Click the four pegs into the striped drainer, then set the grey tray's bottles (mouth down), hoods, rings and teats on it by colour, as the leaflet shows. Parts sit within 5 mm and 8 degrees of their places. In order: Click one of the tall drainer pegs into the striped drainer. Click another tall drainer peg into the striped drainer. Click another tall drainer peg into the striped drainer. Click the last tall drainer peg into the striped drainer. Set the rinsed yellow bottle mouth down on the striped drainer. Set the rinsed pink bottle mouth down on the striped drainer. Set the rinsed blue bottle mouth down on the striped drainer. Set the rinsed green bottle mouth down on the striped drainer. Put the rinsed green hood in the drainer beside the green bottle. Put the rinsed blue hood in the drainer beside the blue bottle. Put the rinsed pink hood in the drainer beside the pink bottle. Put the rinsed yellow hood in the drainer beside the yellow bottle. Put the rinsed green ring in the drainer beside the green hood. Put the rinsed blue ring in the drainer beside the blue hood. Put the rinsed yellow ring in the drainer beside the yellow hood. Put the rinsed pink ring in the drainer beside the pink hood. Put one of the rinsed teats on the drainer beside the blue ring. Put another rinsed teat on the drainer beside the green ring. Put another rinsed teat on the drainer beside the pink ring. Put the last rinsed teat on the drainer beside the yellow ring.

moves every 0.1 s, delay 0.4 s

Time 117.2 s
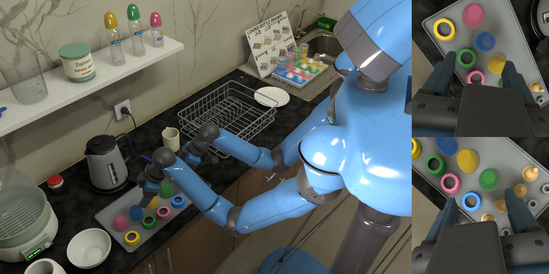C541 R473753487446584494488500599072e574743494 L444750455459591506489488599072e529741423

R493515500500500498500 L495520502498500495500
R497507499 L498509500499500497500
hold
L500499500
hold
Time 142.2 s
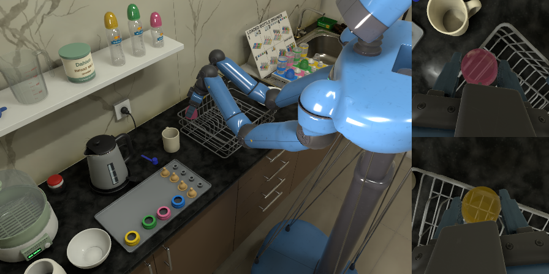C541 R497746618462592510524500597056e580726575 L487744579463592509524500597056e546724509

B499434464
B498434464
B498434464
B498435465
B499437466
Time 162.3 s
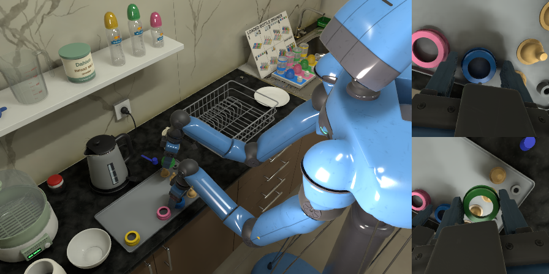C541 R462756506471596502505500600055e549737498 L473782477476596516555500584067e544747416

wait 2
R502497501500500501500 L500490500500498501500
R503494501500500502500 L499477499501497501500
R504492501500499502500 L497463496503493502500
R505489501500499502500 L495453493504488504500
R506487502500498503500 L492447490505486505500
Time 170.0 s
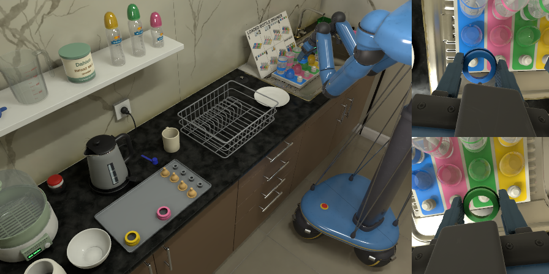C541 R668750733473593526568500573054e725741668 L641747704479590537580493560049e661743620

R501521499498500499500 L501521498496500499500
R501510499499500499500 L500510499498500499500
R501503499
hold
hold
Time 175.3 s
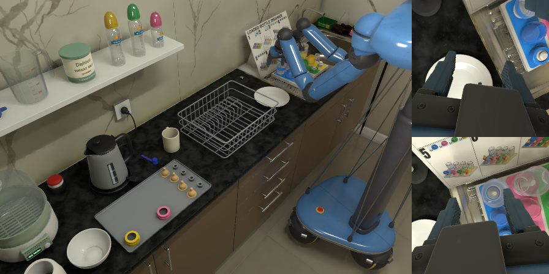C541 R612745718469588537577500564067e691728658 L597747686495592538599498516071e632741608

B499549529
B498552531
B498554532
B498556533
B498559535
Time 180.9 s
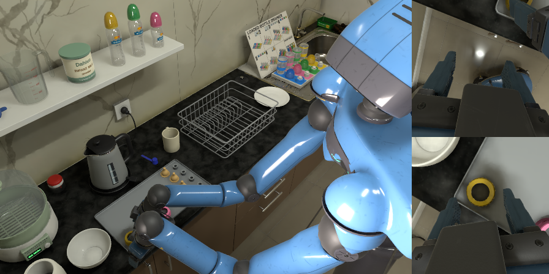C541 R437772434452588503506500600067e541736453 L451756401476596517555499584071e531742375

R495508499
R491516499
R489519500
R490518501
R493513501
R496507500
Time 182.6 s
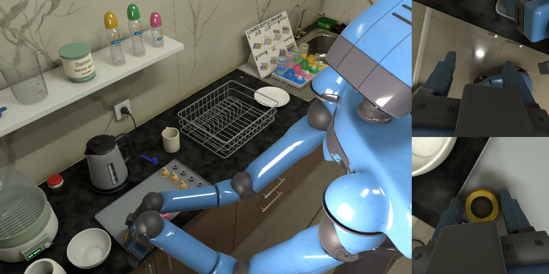C541 R431782434452588503505500600052e537732453 L451755401476596517555499584071e531742375

R501490501 L502501507
R501481503 L504503516499500500500
R503475515 L506505527499500499500
R505473529 L507507535499500499500
R507475540 L508508542499500499500
R507479546 L509508545499500499500
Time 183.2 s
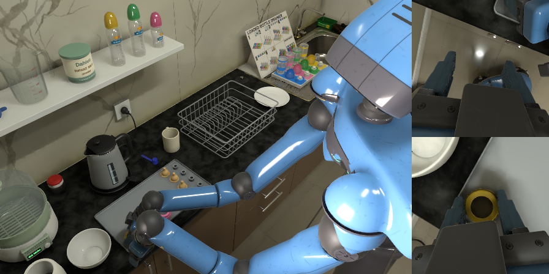C541 R431779435452588503505500600050e537732453 L451756403476596517555499584071e531742375

R508481548 L509508545499500499500
R508481548 L509509545499500498500
R508481548 L509508545499500498500
R507481547 L509508545499500499500
R507481548 L509508545499500499500
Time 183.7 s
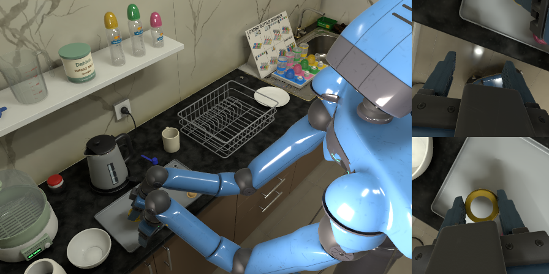C541 R435766453452588502505500600050e539735460 L456760424478596515555499584071e533741384

R508481548 L509510544499500498500
R508484546 L507513541
R507490542 L505516534499500499500
R505501529 L502517522
R502510515 L500515511
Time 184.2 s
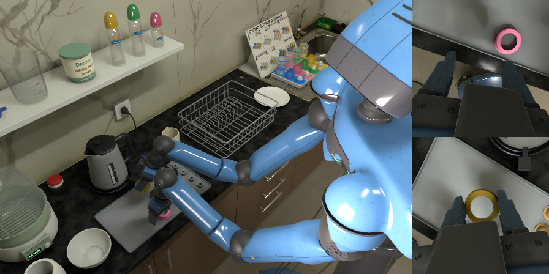C541 R439755480452588502505500600050e540736472 L460765449481598512555500584071e532736396

R501509505 L499508503
L500502499
L500500499
R500500500
L500501500
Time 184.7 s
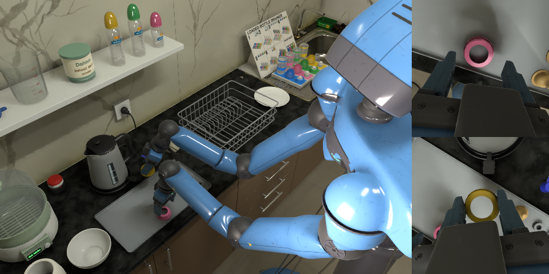C541 R441755496452588502505500600050e541736480 L462774462483598510555501584071e532730405

L498508500
L496517501
L496520501
L497520501
L498515502
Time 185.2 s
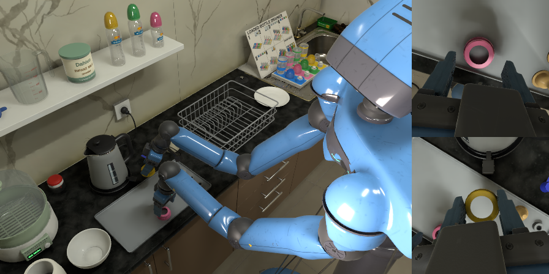C541 R441755496452588503505500600050e541736480 L462774462483598511555500584071e532731405

L499509501
hold
L500501500
L500499500500500500472
L500499500
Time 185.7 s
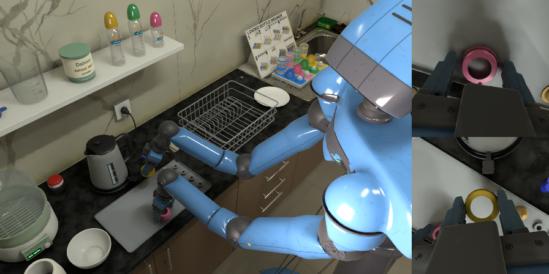C541 R441755496452588503505500600050e541736480 L460784463483598511555500584071e531730405

hold
hold
hold
hold
hold
hold
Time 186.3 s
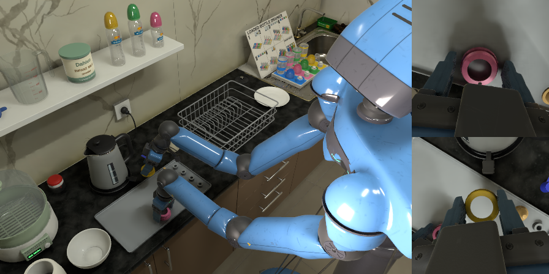C541 R441755496452588503505500600050e541736480 L460785463483598511555500584063e531730405

R503496499500501500500 L500492500
R506493497500502500500 L500482499
R509489495500503500500 L501471496501500502500
R512485495500504500500 L502463493503501504500
R515481493500505500500 L502458489503501504500
R517479492500506500500 L502455486503500504500
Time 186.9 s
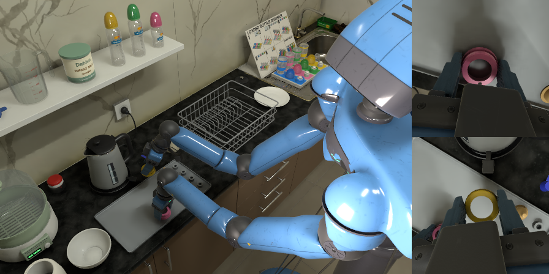C541 R442754496452588503506500600050e541736480 L460782463483598511555500584055e531730405

R519479492500506499500 L503455484503500505500
R519481492499505499500 L503456485504500505500
R517487492499505500500 L503458485503500504500
R514495493500505500500 L502463486502500504500
R509502496 L501480489502500503500
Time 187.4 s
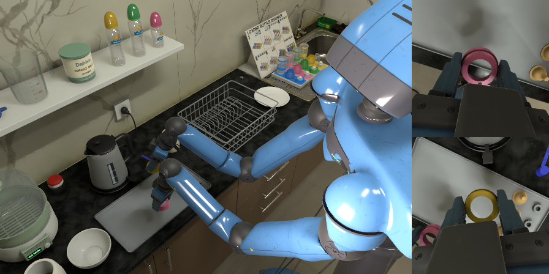C541 R450745492452588507515500599050e543738478 L460761458476596516555500583055e533733402

R504506498500502499500 L501497492502500502500
R501505500 L501503496
hold
L500501500
hold
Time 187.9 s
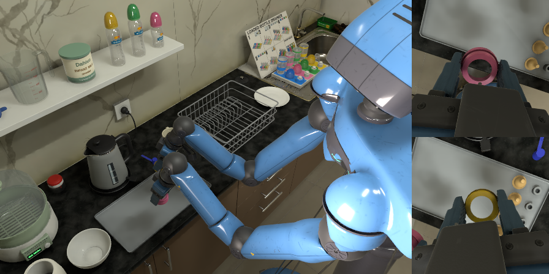C541 R457741489453588510523500597050e545740475 L462744450469593522555499583055e532735399

hold
hold
hold
B500496498
B500491495
B500487492
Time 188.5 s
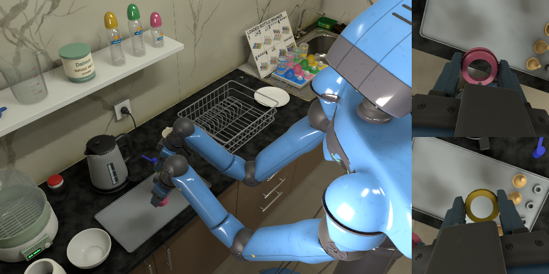C541 R457742489454588511524500597050e546741475 L462745450468592522555499583055e533736398

B500483490
B500478488
B500474485
B499470482
B499466480
B499462479
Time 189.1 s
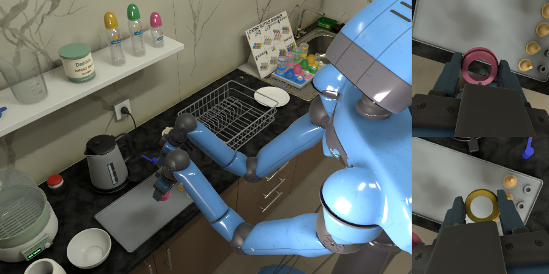C541 R460742497454588512526500597050e548741482 L463745458469592523557499582055e534736405

B500459476
B499456474
B499452472
B499449471
B499447469
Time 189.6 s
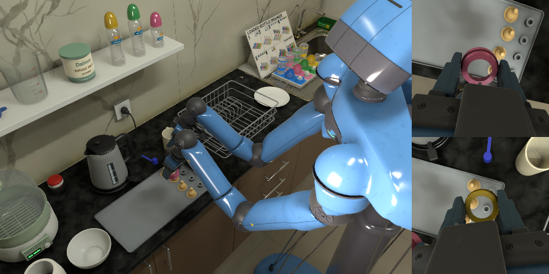C541 R469742524455588515532500595050e557741503 L470745485470592525563499578055e537736427

L501499501 B498444467
B498442466
B498440465
B498438464
B498437463
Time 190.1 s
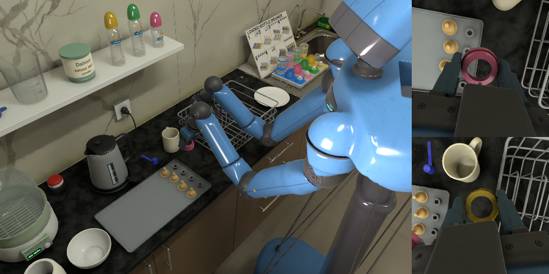C541 R488742565457588520542500591050e572741534 L484745526473592528571499571055e544736461

B498436463
B498435462
B498434462
B498434462
B497434462
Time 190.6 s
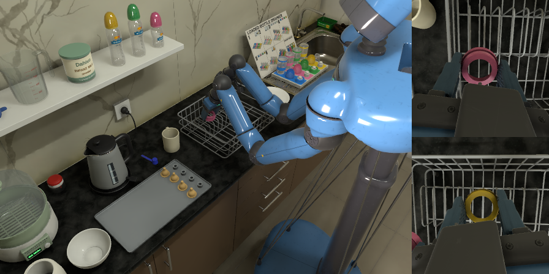C541 R517742613460588525554500584050e597741571 L508745575477592531580499560055e559736502

B497435462
B498436462
B498438463
B498438464
B498440465
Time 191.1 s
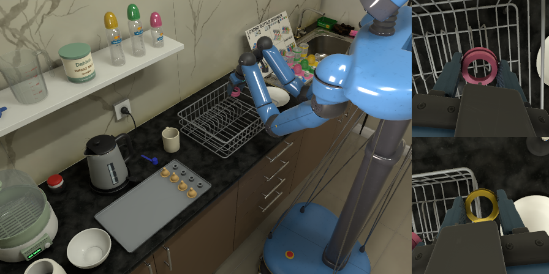C541 R555742659464588531566501575050e628741606 L541745623482592534588499548055e581736543

B499442466
B499444467
B499446469
B498450471
B499453472
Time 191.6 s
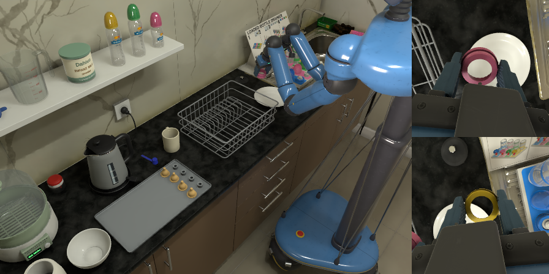C541 R599742698469588536576501565050e663741635 L580745664487592536594499535055e607736579

B499455474
B499458476
B499463478
B500467480
B500470483
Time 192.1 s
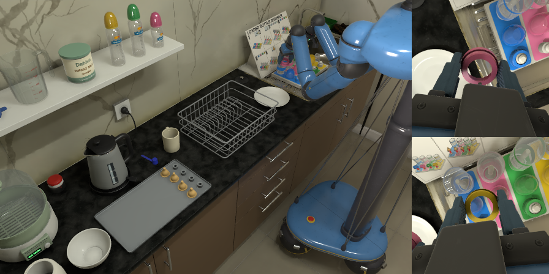C541 R639742725473588539583501556050e695741655 L616745694491592538597499524055e633736606

B500474485
B500479487
B500483490
B500487493
B500491495
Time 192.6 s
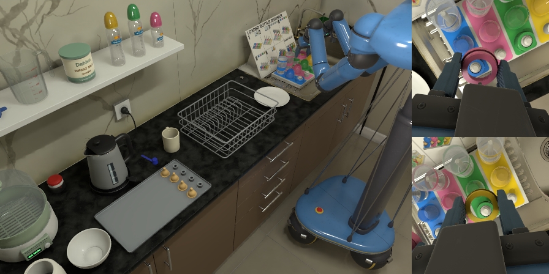C541 R668742742476588541587501549050e718741667 L642745712494592538599499516055e653736624

hold
hold
hold
hold
hold
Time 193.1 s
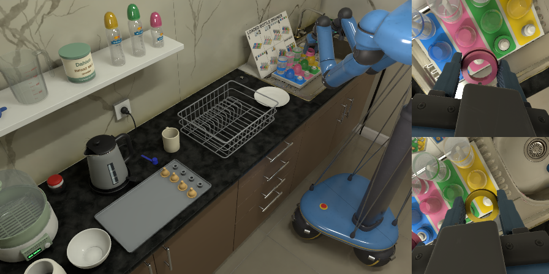C541 R681742748478588542589501546050e728741672 L655745719496592538599499513055e662736630

hold
hold
hold
hold
R500507499 L500508499498500500500
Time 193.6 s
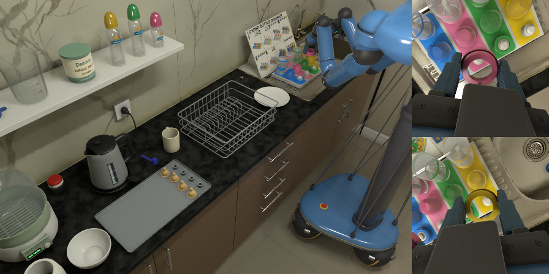C541 R681742748478588542589500546050e729741672 L654745719496592539599499513055e662736630

R502517499 L501517499496500500500
R503528500 L503528498494500500500
R503536500 L504537498493500499500
R503541499 L503541497492501499500
R503539499501501500500 L502539497492501499500
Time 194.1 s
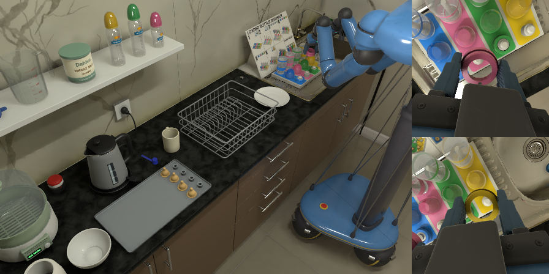C541 R681743748478588542589500546050e729741671 L654746719496593537599499513055e662736630

R502530499 L501531498493500499500
R500520499 L501521498495500500500
R500510499 L501510499
hold
hold
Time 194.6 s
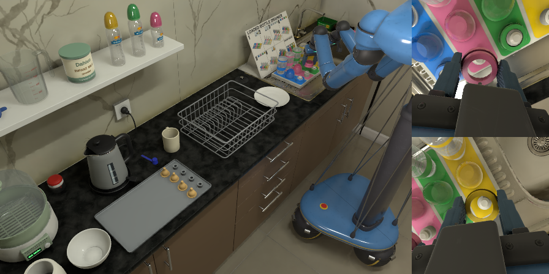C541 R683763748478588542589500545050e735747663 L656766718497597524599500512055e662737629

hold
R500500500
hold
R500505500 L500505500
R501513500 L500514500
R501519499 L500520500
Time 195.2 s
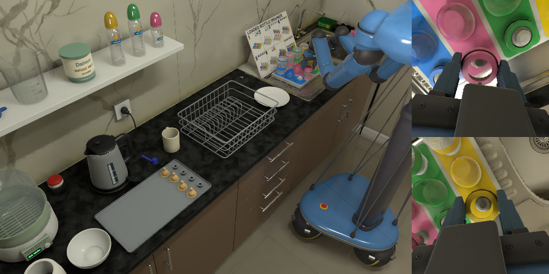C541 R683768747478588543589500545049e736748661 L656771717497598520599500512055e663737629

R500520500 L500520499
R500517500 L500516499
R500511499 L500511500
R500506499500500500518 L500505500500500500512
L500502500
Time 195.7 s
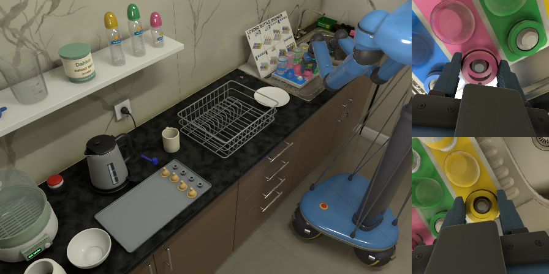C541 R683774747479588543589500545049e737749660 L656777717497598520599500512055e663738628

hold
hold
hold
hold
hold
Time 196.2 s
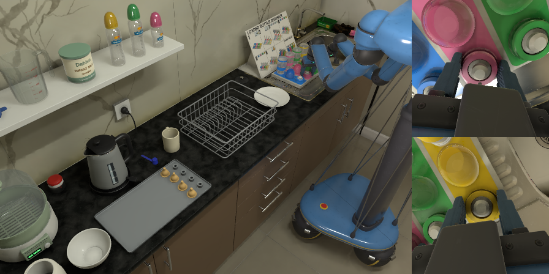C541 R683779747479588543589500545049e738750658 L656782717497598520599500512055e663738627

hold
hold
hold
hold
R501499500
hold
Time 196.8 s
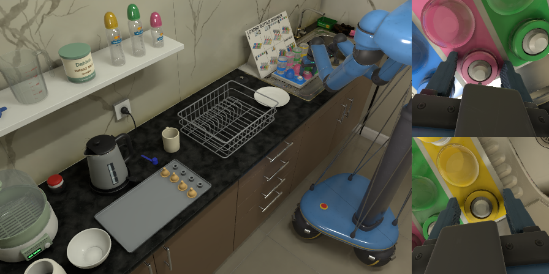C541 R683779747478588543589500545067e738750658 L656782717497598520599500512067e663738627

hold
R500500500
R500498499 L500498499
R502491496 L500492498
R502482492500498500469 L500484497500501500469
R490472489500493500500 L497474495502504499500
R475466489500488500500 L491468494505508499500
R461467492500484500500 L482466493507512499500
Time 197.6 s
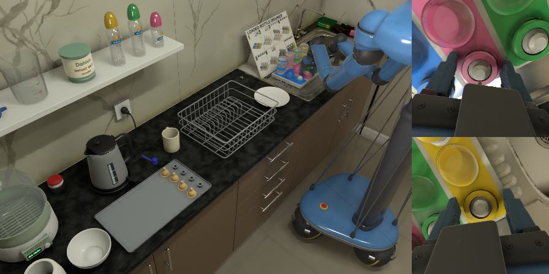C541 R683779747478588543589500545067e738750658 L656782717497598520599500512067e663739627

R452471495500483500500 L474468494507514499500
R449473496500483500500 L471469494507514499500
R449473496500483500500 L470468494508514499500
R449472496499483500500 L471468494508514498500
R450472496500484500500 L471469494508514498500
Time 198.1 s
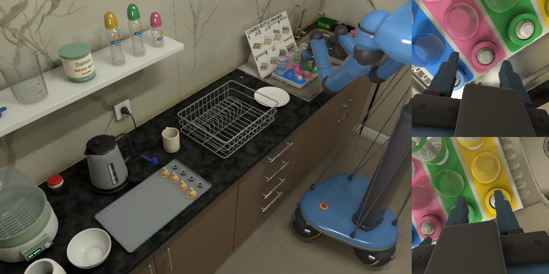C541 R674764743471588539581500559036e733747662 L652768715501596526600499500056e660740625

R451474496500484500500 L471472494507513499500
R454480496500485501500 L473479494506512499500
R467494497500488501500 L482493496505509499500
R482508498500492500500 L491506497503506500500
R493508500500496500500 L498507499502503500500
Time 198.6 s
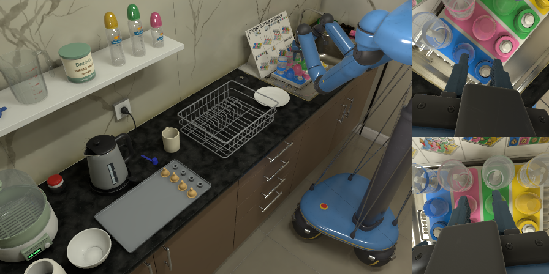C541 R646749741461588528558500581036e717734672 L636750711513591539596498473036e649739624

R499503500
hold
hold
L499500499
B500503502
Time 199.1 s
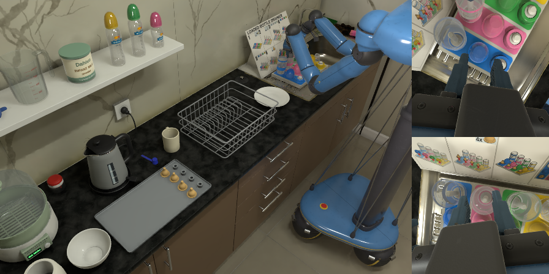C541 R630747739457588519541500591036e708726676 L627747709520588544591500459036e643739622

B500508506
B499515510
R498499498 B499521513
B499527517
B499532521
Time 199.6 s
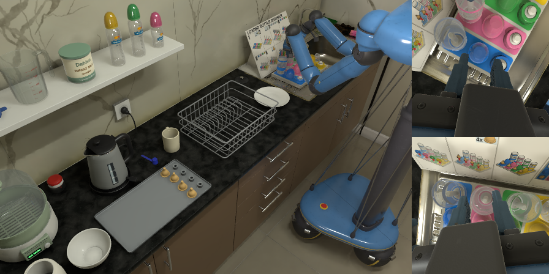C541 R630747739457588519541500591036e708726676 L627747709520588544591500459036e643739622

B498537525
B497542528
B497546531
L500499498500500500500 B497550534
B497554536
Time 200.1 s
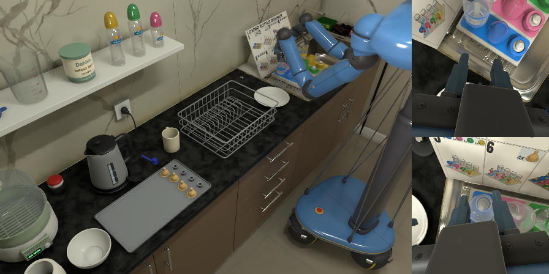C541 R611747726456588517536500593036e693726668 L610747696517588545593500464036e631739610

B496558538
B496560540
B496562542
B496564543
L500499499 B495565543
